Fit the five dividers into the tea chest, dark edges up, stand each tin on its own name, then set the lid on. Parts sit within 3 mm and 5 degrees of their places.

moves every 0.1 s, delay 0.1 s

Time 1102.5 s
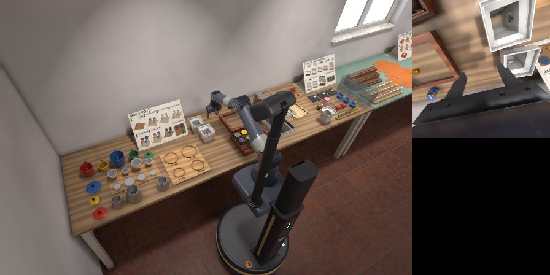C546 R516838629491598517411500455072e557746551

R494498501
hold
hold
hold
B501498500
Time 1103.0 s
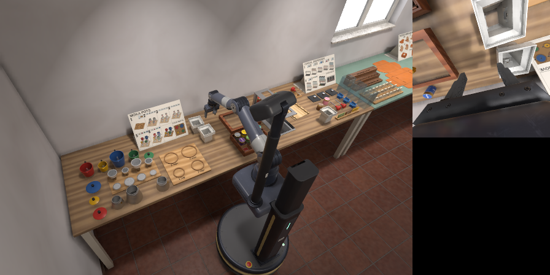C546 R514838630491598517411500455072e557748551

B504492500
B508483500
B512474500
B516465500
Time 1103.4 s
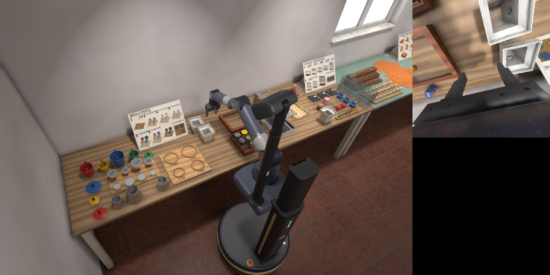C546 R519838635491598518411500455072e561748557

B519459500
B522453501
B524448501
B526442500
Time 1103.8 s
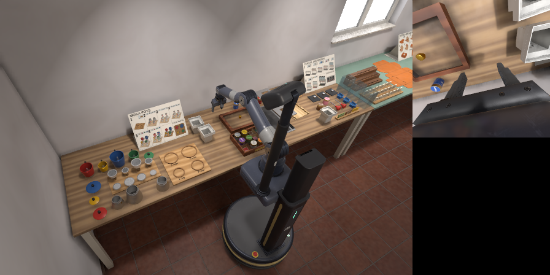C546 R530838650491598517411500454072e571748569

B527440500
B528439501
B529439501
B528440500
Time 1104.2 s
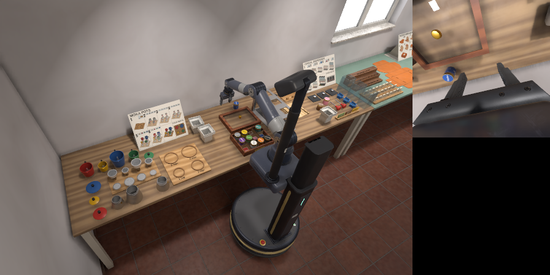C546 R548838673491598517411500454072e589748591

B526443500
B524446500
B522452500
B520457501
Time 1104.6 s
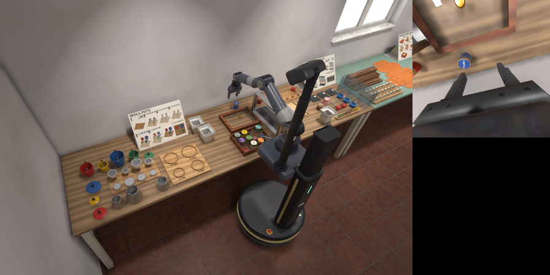C546 R566838694491598517411500454072e606747613

B516465501
B513472500
B509482500
B505490500
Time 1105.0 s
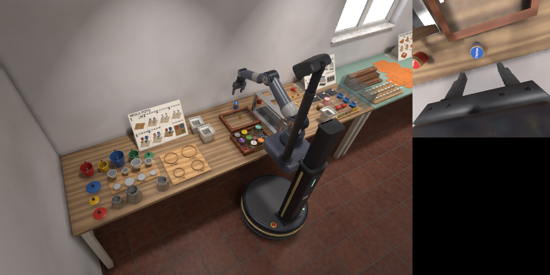C546 R575838707491598517411499454072e617747627

hold
hold
hold
hold
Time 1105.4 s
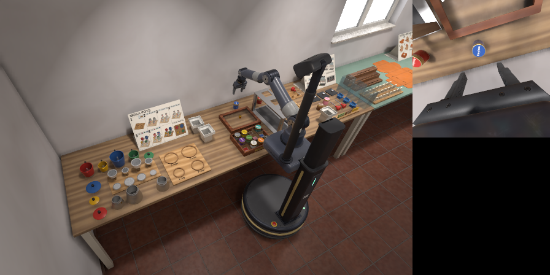C546 R576838708491598517411500454072e619747629

hold
hold
R501501499
R501509499
R501518500
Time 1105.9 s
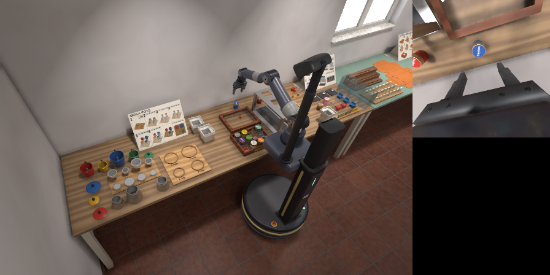C546 R576840708491598517411500454072e619748630

R501529500
R502538500
R502540500
R501540500
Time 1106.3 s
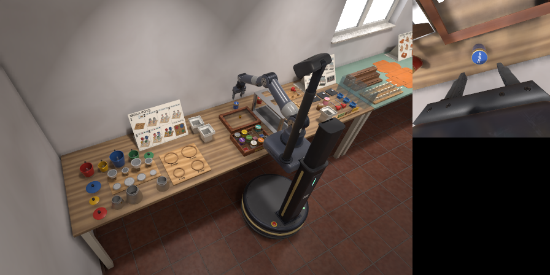C546 R576855708491598517411500454072e617757633

R501536499
R501530499
R501520500
R501511500
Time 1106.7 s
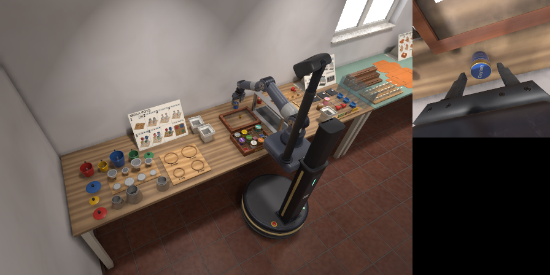C546 R576868708491598517411500454072e616765635

R501505499
hold
hold
hold
R500499499500500500460
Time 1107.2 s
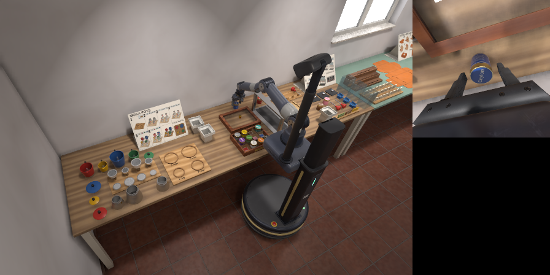C546 R576871708491598517411500454072e616767635

R501499499500500500460
R501499500500500500460
R501499500500500500460
R501499499500500500460
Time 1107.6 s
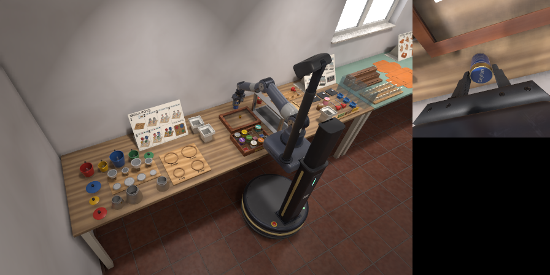C546 R576870708491598517411500454049e616767635

R501499499500500500490
R500494500500500500490
R500486500500500500490
R501473499
R501462499
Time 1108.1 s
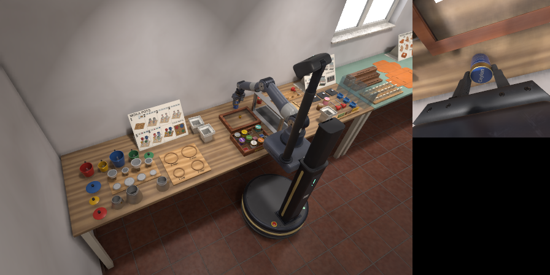C546 R576868708491598517411500454048e616766635

R500452496
R500450489500502500500
R498453479500504500500
R496461467500505500500
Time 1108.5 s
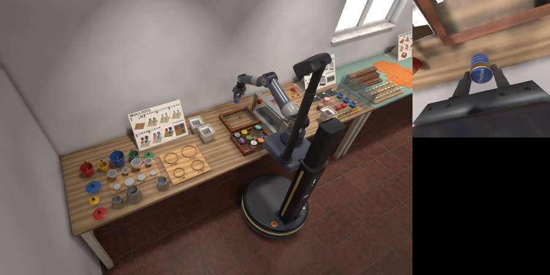C546 R576846705491598518410500456048e618746628

R495472457500506500500
R494482451499507500500
R494491448499507500500
R494496447500507500500
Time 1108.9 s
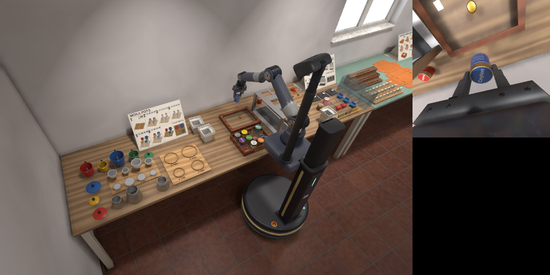C546 R573836686493598519406500465048e617729615

R494498446500508500500
R494499447499508500500
R494499447499507500500
R494499446499507501500
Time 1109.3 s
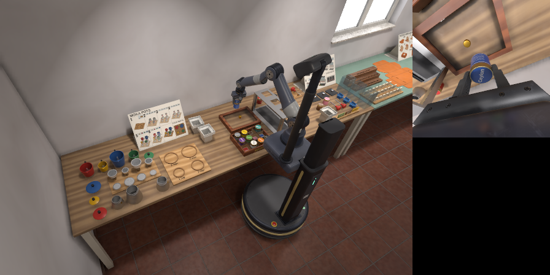C546 R570835665495598519403500475048e615722606

R494499445500507501500
R494500445500508500500
R494500446499508500500
R494499446499507500500
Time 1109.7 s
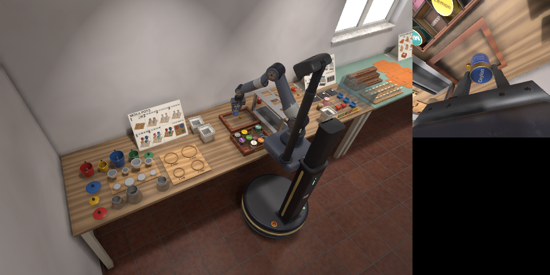C546 R567835642497598520401500486048e613716593

R495499447499507500500
R495499447499508500500
R494499446499508501500
R494500446500507501500
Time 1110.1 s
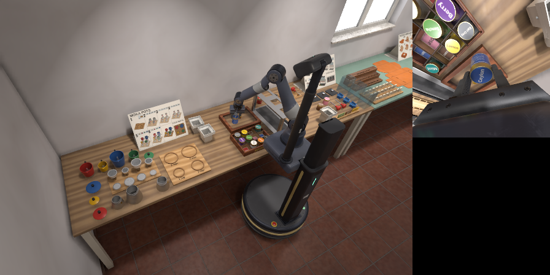C546 R563835615500598520400500500048e611711578

R494500448500507500500
R494499448499506500500
R495499452499505500500
R496500459499503500500
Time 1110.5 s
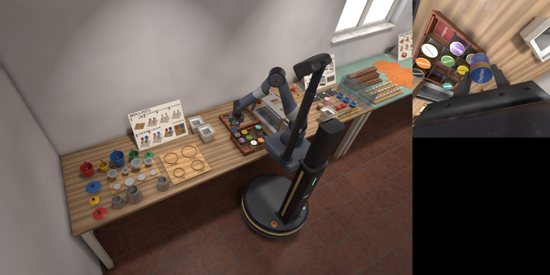C546 R560835595501598520400500508048e609710570

R497500468
R498499479
R499499489
hold
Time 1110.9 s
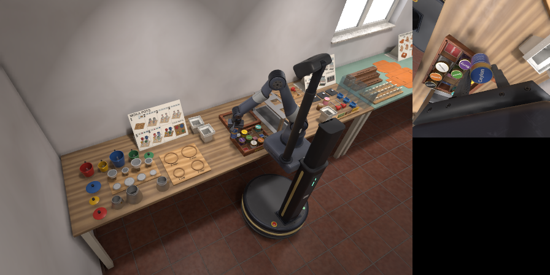C546 R558835580502598520401500511048e608710562

hold
hold
R501499500 B500497500
B500489500
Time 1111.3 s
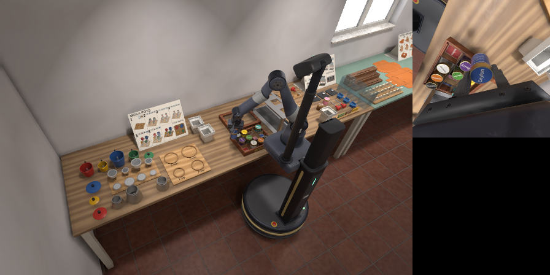C546 R558835579502598519401500511048e608710562

B500477500
B500465501
R502499501 B500454501
B500446501
